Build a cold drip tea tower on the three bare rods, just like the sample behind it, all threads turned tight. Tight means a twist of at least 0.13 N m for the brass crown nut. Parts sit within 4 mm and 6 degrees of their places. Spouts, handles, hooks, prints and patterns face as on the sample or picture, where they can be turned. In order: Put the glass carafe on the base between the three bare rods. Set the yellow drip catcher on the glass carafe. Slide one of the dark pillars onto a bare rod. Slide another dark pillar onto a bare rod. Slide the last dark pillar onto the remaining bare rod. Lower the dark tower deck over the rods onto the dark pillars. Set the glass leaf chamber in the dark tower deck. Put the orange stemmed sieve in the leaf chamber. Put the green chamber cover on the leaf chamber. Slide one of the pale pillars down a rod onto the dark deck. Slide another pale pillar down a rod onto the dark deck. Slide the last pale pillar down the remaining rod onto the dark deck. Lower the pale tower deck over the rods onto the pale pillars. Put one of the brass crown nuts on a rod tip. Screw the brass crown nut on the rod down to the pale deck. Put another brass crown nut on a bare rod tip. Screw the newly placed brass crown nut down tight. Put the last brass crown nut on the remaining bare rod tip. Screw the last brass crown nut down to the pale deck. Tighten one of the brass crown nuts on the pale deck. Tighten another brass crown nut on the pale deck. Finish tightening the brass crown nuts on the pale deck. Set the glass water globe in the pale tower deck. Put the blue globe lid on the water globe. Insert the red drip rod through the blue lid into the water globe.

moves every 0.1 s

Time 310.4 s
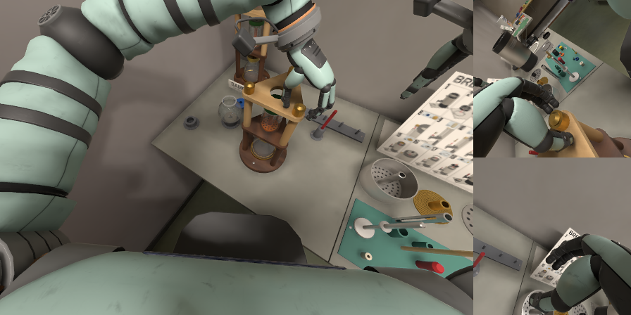C565 R581551313500600500580500560045t512511604i520568605m506568605e617499249 L528559307500600500414500550038t513486604i519435606m505435605e440533314 E504555

L499498499500491500500
L499498499501474500500
L498498499501463500500
L498498498500460499500
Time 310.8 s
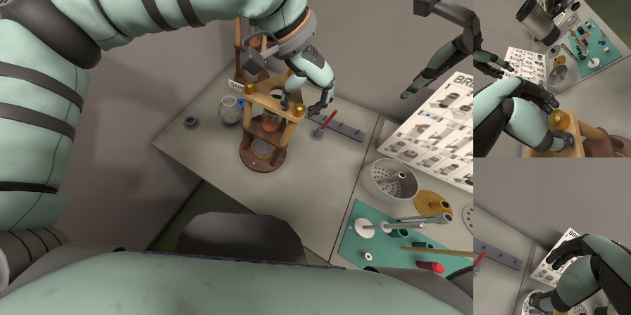C565 R581551313500600500580500560045t512511604i520568605m506568605e617499249 L528559307500600500401500511038t513486604i520436605m505435605e434528313 E504555

L499498498500459499500
L499498499500459500500
L500498499500460500500
L500498499500459500500
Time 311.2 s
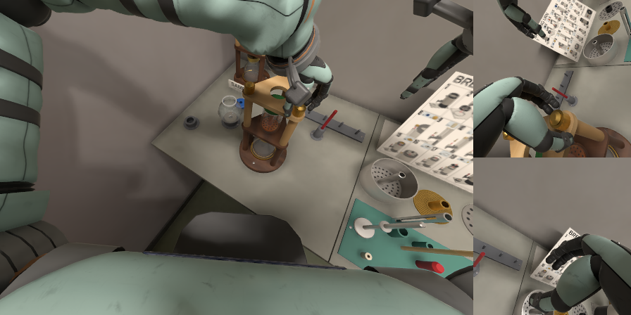C565 R581551313500600500580500560045t512511604i520568605m506568605e617499249 L528559308500600500409500458038t513486604i520436605m505435605e434512309 E504555

L499498499500468499500
L499498499500485499500
hold
hold
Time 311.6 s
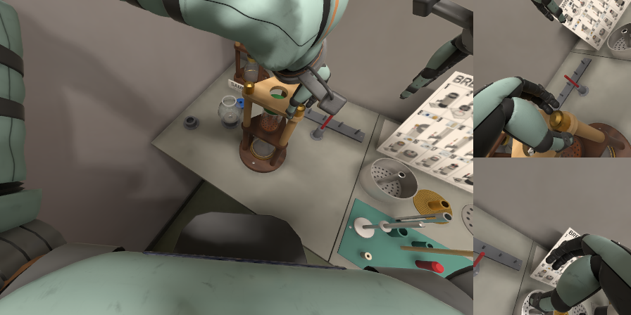C565 R581551313500600500580500560045t512511604i520568605m506568605e617499249 L528558308500600500426500433038t513486604i520436605m505435605e437504305 E504555

hold
Lt500495500i500505500m500505500
hold
L499499498m500505500
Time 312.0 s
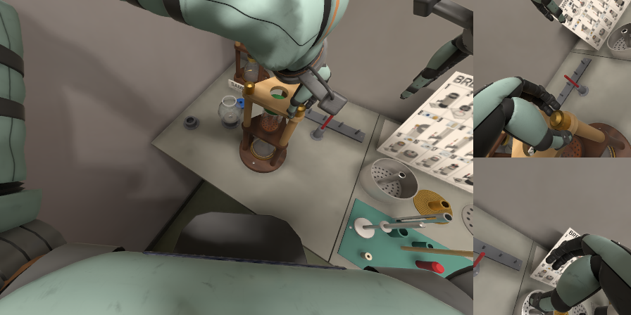C565 R581551313500600500580500560045t512511604i520568605m506568605e617499249 L528558308500600500425500433030t513482605i520440605m505439605e438504305 E504555

Lt500496500i500505500m500505500
Lt500496500i500505500m500505500
Lt500496500m500505500
Lt500496500i500505500m500505500
